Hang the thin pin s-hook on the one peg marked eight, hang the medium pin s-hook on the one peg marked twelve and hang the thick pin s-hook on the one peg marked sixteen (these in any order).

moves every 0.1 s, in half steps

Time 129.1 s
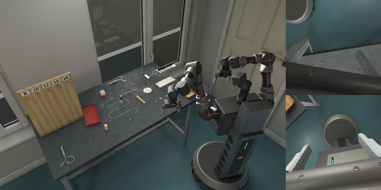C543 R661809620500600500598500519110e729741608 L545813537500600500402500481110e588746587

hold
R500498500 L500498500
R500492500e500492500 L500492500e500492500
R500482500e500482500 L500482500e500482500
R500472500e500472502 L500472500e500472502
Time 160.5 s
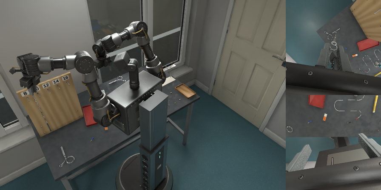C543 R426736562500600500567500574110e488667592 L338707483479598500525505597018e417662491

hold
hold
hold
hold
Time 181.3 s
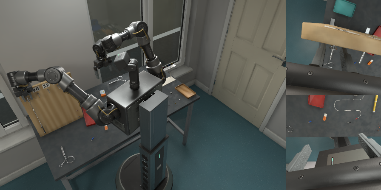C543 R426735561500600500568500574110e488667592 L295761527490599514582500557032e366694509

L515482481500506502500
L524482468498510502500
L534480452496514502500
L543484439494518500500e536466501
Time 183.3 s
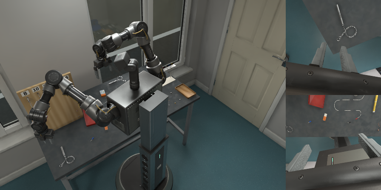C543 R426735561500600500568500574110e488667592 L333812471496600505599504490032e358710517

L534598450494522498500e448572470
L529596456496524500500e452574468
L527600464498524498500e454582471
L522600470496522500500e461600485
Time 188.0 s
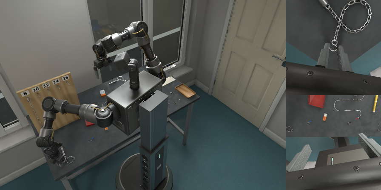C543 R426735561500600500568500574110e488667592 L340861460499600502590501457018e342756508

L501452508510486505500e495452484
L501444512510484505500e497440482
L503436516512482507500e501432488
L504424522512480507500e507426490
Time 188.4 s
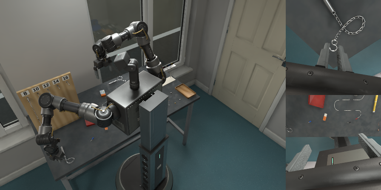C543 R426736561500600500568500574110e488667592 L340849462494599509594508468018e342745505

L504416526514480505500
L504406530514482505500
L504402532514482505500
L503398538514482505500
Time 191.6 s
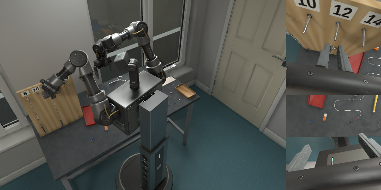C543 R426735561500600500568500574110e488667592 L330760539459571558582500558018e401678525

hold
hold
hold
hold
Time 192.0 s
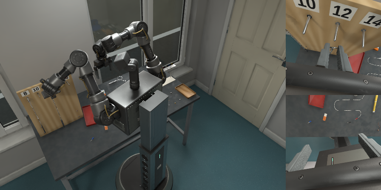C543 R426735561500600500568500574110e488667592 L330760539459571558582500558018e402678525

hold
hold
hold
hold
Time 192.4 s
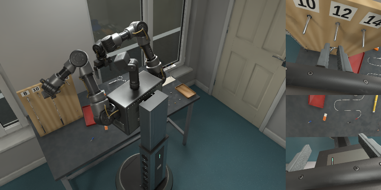C543 R426735561500600500568500574110e488667592 L330760539459571558582500558018e402678525

hold
hold
hold
hold
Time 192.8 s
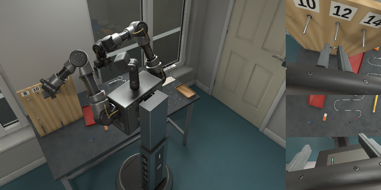C543 R426735561500600500568500574110e488667592 L330760539459571558582500558018e402678525

hold
hold
hold
hold
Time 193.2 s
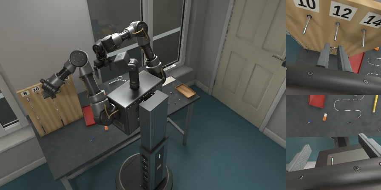C543 R426735561500600500568500574110e488667592 L330760539459571558582500558018e402678525

hold
hold
hold
hold
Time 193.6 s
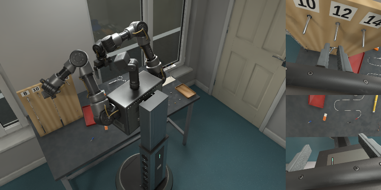C543 R426735561500600500568500574110e488667592 L330760539459571558582500558018e402678525

hold
hold
hold
hold
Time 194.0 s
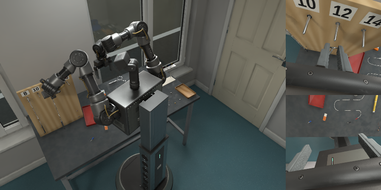C543 R426735561500600500568500574110e488667592 L330760539459571558582500558018e402678525

hold
hold
hold
hold
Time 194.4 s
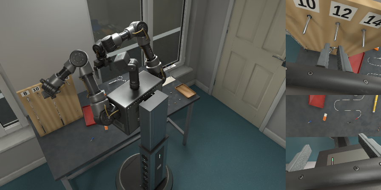C543 R426735561500600500568500574110e488667592 L330760539459571558582500558018e402678525

hold
hold
hold
hold
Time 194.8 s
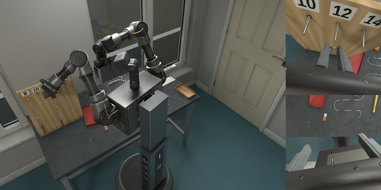C543 R426735561500600500568500574110e488667592 L330760539459571558582500558018e402678525

hold
hold
hold
hold
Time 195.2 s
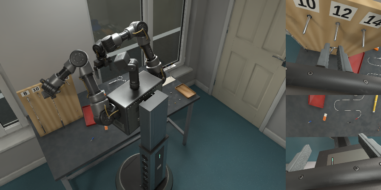C543 R426735561500600500568500574110e488667592 L330760539459571558582500558018e402678525

hold
hold
hold
hold
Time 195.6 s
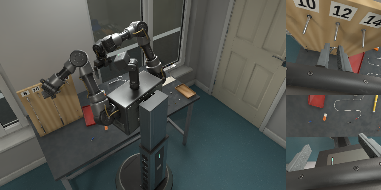C543 R426735561500600500568500574110e488667592 L330760539459571558582500558018e402678525

hold
hold
hold
hold
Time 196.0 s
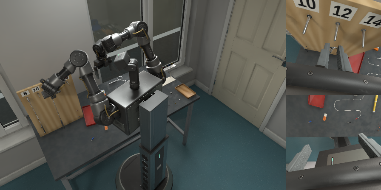C543 R426735561500600500568500574110e488667592 L330760539459571558582500558018e402678525

hold
hold
hold
hold
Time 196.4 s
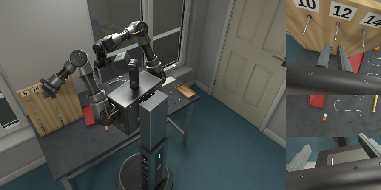C543 R426735561500600500568500574110e488667592 L330760539459571558582500558018e402678525

hold
hold
hold
hold
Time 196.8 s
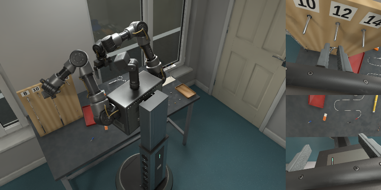C543 R426735561500600500568500574110e488667592 L330760539459571558582500558018e402678525

hold
hold
hold
hold
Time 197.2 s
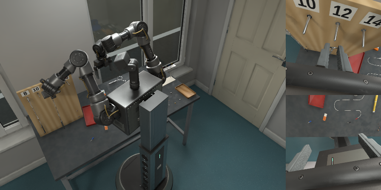C543 R426735561500600500568500574110e488667592 L330760539459571558582500558018e402678525

hold
hold
hold
hold
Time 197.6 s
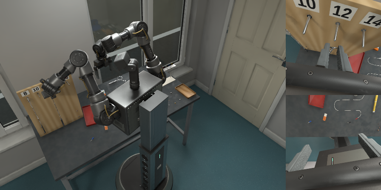C543 R426735561500600500568500574110e488667592 L330760539459571558582500558018e402678525

hold
hold
hold
hold
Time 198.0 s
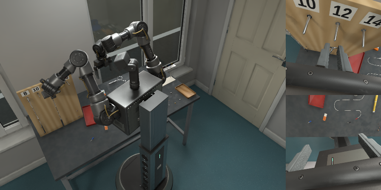C543 R426735561500600500568500574110e488667592 L330760539459571558582500558018e402678525

hold
hold
hold
hold
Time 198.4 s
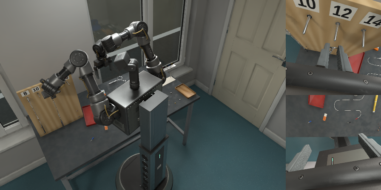C543 R426735561500600500568500574110e488667592 L330760539459571558582500558018e402678525

hold
hold
L498502506
L493502512
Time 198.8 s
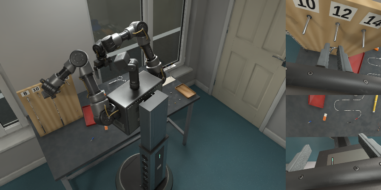C543 R426735561500600500568500574110e488667592 L329760540459571558582500558018e401678525

L491502517
L489500519
L486500521
L486500521
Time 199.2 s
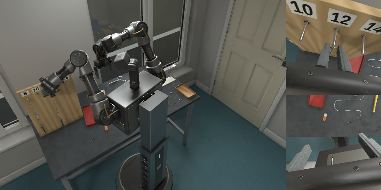C543 R426735561500600500568500574110e488667592 L327761544459571558582500558018e401680527

L484500521
L484502521
L489502517
L491504513500500500514
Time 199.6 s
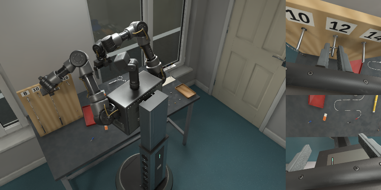C543 R426735561500600500568500574110e488667592 L324761548460571558582500557018e400682530

hold
hold
hold
hold
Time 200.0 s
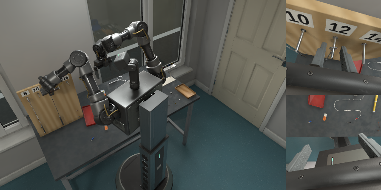C543 R426735561500600500568500574110e488667592 L324761548460571558582500557032e399683530

hold
hold
hold
hold
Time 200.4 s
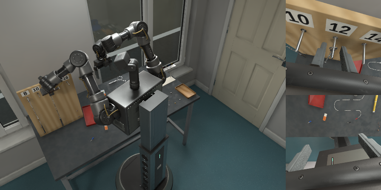C543 R426735561500600500568500574110e488667592 L324761548460571558582500558032e399683530

hold
hold
hold
hold
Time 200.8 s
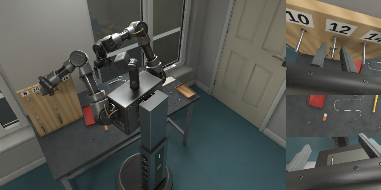C543 R426735561500600500568500574110e488667592 L324761548460571558582500558032e399683530

hold
hold
hold
hold
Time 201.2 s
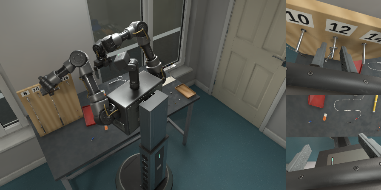C543 R426735561500600500568500574110e488667592 L324761548460571558582500558032e399683530

hold
hold
hold
hold
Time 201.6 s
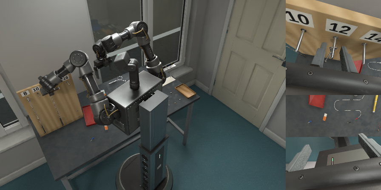C543 R426735561500600500568500574110e488667592 L324761548460571558582500558032e399683530

hold
hold
hold
hold
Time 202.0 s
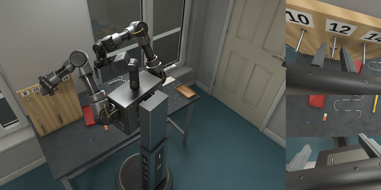C543 R426735561500600500568500574110e488667592 L324761548460571558582500558032e399683530

hold
hold
hold
hold
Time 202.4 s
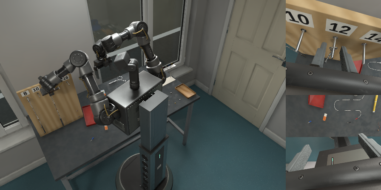C543 R426735561500600500568500574110e488667592 L324761548460571558582500558032e399683530

hold
hold
hold
hold
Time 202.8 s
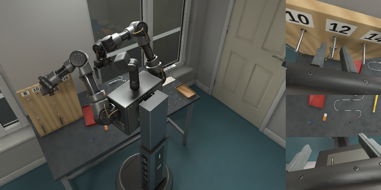C543 R426735561500600500568500574110e488667592 L324761548460571558582500558032e399683530

hold
hold
hold
hold
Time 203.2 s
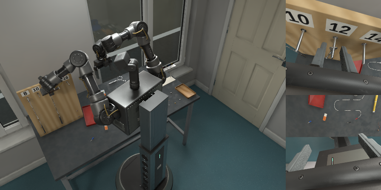C543 R426735561500600500568500574110e488667592 L324761548460571558582500558032e399683530

hold
hold
hold
R502504506500508500460 L502494498
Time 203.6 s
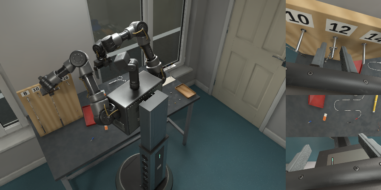C543 R426735561500600500568500573110e488667592 L324761548460571558582500558032e399683530

R503510514500516500460 L505486492
R504518526500526500460 L509478483e513482481
R505524536500532500500 L516474471498500498500e516476475
R508534551500536500460 L519472455494500496500e516474469
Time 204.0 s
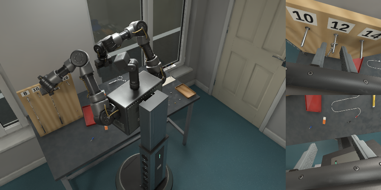C543 R427739567500600500580500560073e487669597 L326757544460572557582499558032e402680527

R509542563500538500460 L518472441492500495500e513472465
R511550575500538500462 L516478425490500493500e505472456
R510554581500538500500 L512482413490500493500
R512558585500538500500 L505488402490500493500
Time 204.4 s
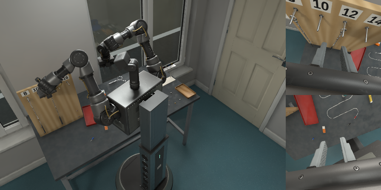C543 R429750582500600500593500537032e487674611 L329753528463576553582500558032e403674519

R512556585500538500500 L499492400490500493500
R512556585502538500500 L494496395489500491500
R512556583502536500500 L492498397489500491500
R512558585500538500500 L491498401490500493500
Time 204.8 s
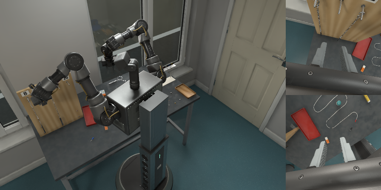C543 R431761599500600500599500512032e489680624 L328752508467582548582499558032e398671508

R512556585500538500500 L491498411490500493500e480492446
R512556585500538500500 L493498427490500493500
R512556585502538500500 L494498443490500493500
R512558585502538500500 L497498460492500495500
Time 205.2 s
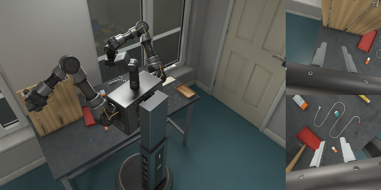C543 R433772616500600500599500485032e492689636 L326752494471586543582499558032e395670499

R512556585500538500500e517538543 L496498474494500498500
R512556585500536500500
R512556585502536500500
R514556583502538500500 L502500500
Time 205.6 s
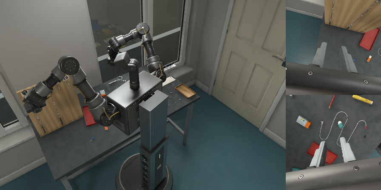C543 R436784633500600500592500461032e495697644 L326751492471586541582500558032e394670497

R512558585500538500500
R512558585500538500500
R512558585502538500500
R512556585502538500500
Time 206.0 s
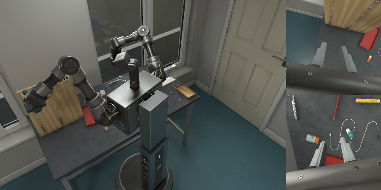C543 R438795649501600500578499438032e497706652 L326752492471586541582500558032e394670498

R512556585502538500500
R512556583502538502500
R512556585502538502500
R512556585500538500500e499540518
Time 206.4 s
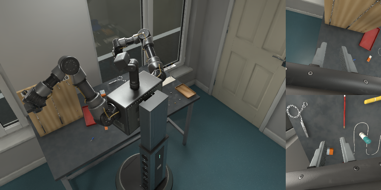C543 R441806666500600500559500420032e499716657 L326751492471586541582500558032e394670498

R510556585500536500500e495550520
R510558585502536500500e494560522
R510558583502538500500
R510556583502538500500
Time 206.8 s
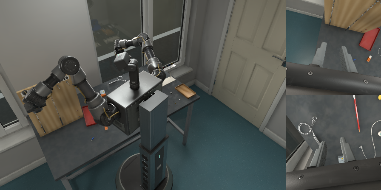C543 R443818683501600499536499407032e497727661 L326752492471586541582500558032e394670498

R510556581502538500500
R509560575502536502500e479564510
R507566567502538502500e477570508
R506574555500538500500e474572504
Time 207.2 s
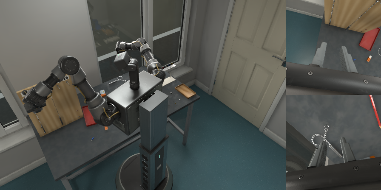C543 R445830698500600500511500401032e493739663 L326752492471586541582500558032e394670498

R505580542500538500500 L500500500
R502580526502538500500
R499578514502536500500
R498568504502534502500
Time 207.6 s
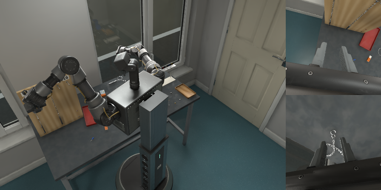C543 R446846703501600500486500401032e487752662 L326752492471586541582500558032e394670498

R498556502500530502500
R498538500500522500500
R498526498500512500500
R500512500502506500500
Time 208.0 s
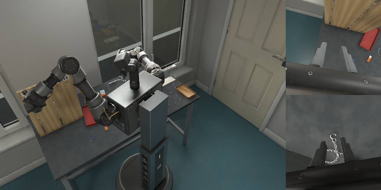C543 R445854703500600500473500404032e485759661 L326752492471586541582500558032e394670498

hold
R500498500
hold
hold
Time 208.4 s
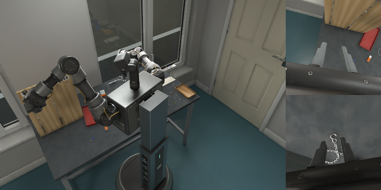C543 R445854703500600500472500404032e485760662 L326751492471586541582500558032e394670498

hold
hold
hold
hold
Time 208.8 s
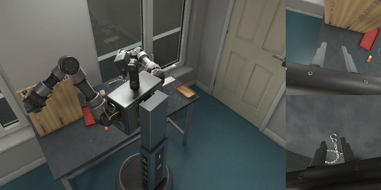C543 R445854703500600500472500404032e485760662 L326752492471586541582500558032e394670498

hold
hold
hold
hold
